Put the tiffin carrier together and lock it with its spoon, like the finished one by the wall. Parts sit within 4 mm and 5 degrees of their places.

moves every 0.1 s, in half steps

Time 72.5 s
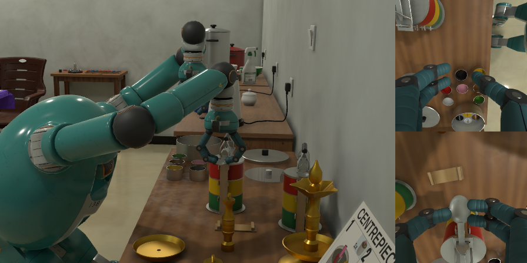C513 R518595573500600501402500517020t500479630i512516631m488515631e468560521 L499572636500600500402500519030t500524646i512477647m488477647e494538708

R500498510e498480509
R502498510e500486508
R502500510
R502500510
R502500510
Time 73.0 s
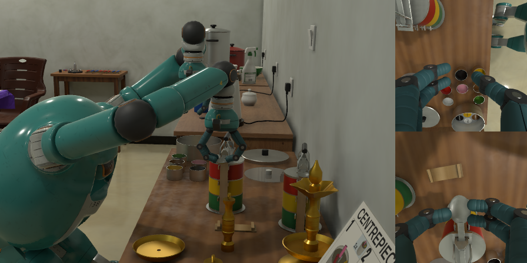C513 R518595576500600500401500517020t500479630i512516631m488515631e468557523 L499572636500600500402500519030t500524646i512477647m488477647e494538708

R502500510
R502500510
R503498512
R503498512
R502500510
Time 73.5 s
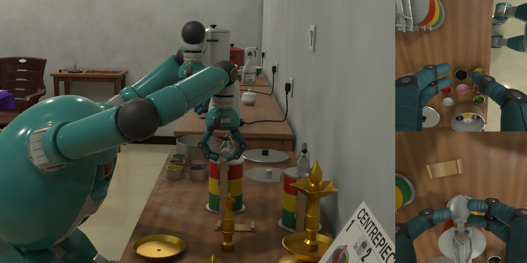C513 R519595579500600500401500517020t500479630i512516631m488515631e470557525 L499572636500600500402500519030t500524646i512477647m488477647e494538708

R502502510
R502502510
R502500510
R502500510
hold
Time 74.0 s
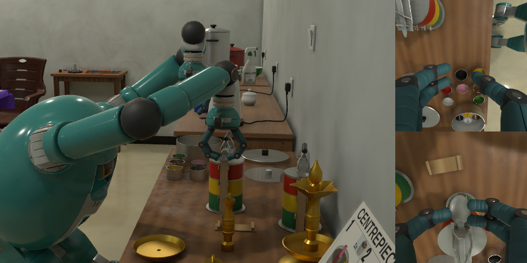C513 R519595581500600500401500517020t500479630i512516631m488515631e471557527 L499572636500600500402500519030t500524646i512477647m488477647e494538708

hold
hold
hold
Rt500504497i500498500m500497498
Rt500501499i500499500m500499499
Rt500499500i500501500m500501500
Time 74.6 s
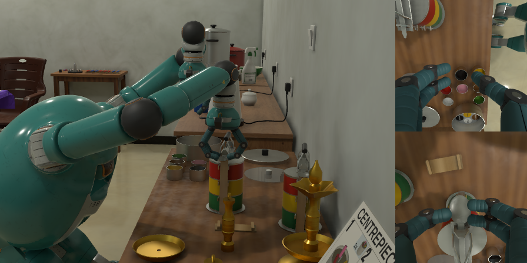C513 R519595582500600500401500517020t500479629i512516631m488516631e471557527 L499572636500600500402500519030t500524646i512477647m488477647e494538708

Rt500497500i500502500m500502500
Rt500496500i500504500m500504500
Rt500495500i500505500m500505500
Rt500490500i500513500m500513500
Rt500492500i500512500m500513500
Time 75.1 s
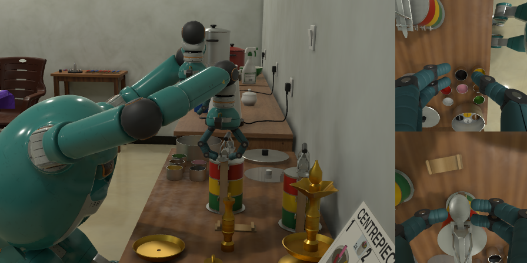C513 R519595582500600500401500517033t500472629i512522631m488522631e471557527 L499572636500600500402500519030t500524646i512477647m488477647e494538708

hold
hold
R500498500
R499482496
R498462492e493478504
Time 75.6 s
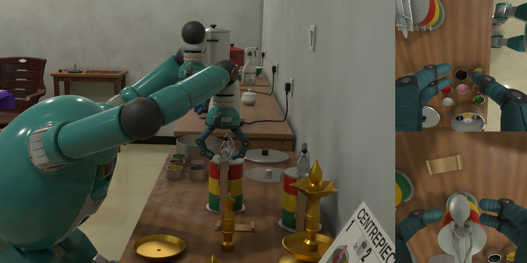C513 R519594581500600500401500517048t500467629i512531631m488532631e471556527 L499572636500600500402500519030t500524646i512477647m488477647e494538708

R495450478e479460498
R492446463e471460490
R490448451
R489452447
R490462455
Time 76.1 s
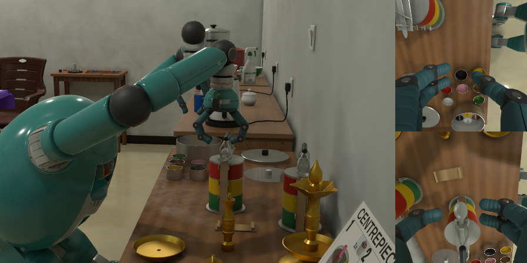C513 R517581571500600500401500517048t500467629i512531631m488532631e465549524 L499572636500600500402500519030t500524646i512477647m488477647e494538708

R493472467
R497486484
hold
R500500500
hold
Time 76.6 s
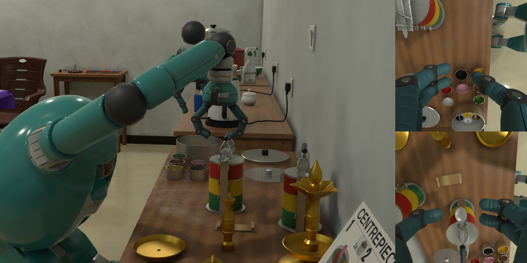C513 R516577567500600500401500517048t500467629i512531631m488532631e463548523 L499572636500600500402500519030t500524646i512477647m488477647e494538708

hold
hold
hold
hold
hold
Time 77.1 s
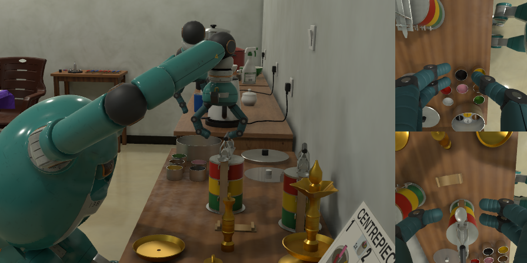C513 R516577567500600500401500517048t500467629i512531631m488532631e463548523 L499572636500600500402500519030t500524646i512477647m488477647e494538708

done
